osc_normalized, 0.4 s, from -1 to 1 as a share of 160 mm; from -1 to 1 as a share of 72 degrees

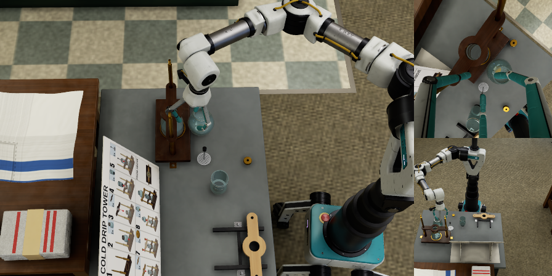R 650 -178 171, 10 0 -99, -96 -27 -10, 62, tips 0 -39 198, 32 18 198, -32 18 198. Camera 561 590 1614, 2 -44 -90, -99 -10 3

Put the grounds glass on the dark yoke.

[-0.320, 0.484, -0.071, -0.010, -0.132, 0.159, 0.06, 0.000, -0.039, 0.005, 0.044, 0.027, 0.006, -0.043, 0.027, 0.006]
